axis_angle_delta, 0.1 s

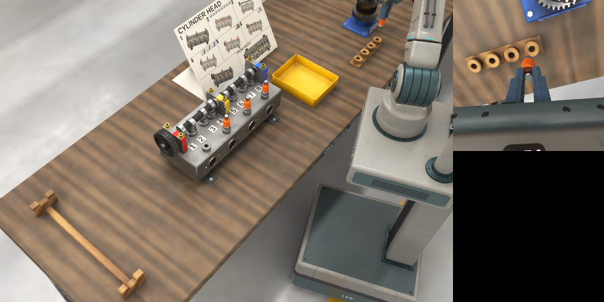R 175 -565 151, 0 0 -100, -55 -83 0, 11. Base. Camera 246 1096 1312, 20 -57 -80, -94 -33 0

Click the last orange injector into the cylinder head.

position: 1.9 3.6 2.3; rotation: 0.58 0.67 0.46 0.1; gripper: 0.6
base: 0.0 0.0 0.0
